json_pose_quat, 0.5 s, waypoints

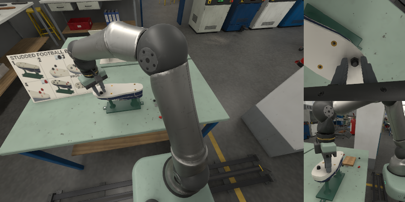R 454 338 180, 0 1 -100, -62 78 0, 25. Camera 6 138 632, 60 -10 -79, -16 -99 0
{"arm": {"position": [0.454, 0.338, 0.180], "rotation": [0.002, -0.329, 0.944, 0.002], "gripper": 0.025}}

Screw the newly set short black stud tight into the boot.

{"arm": {"rotation": [0.001, -0.331, 0.944, 0.000], "gripper": 0.000}}
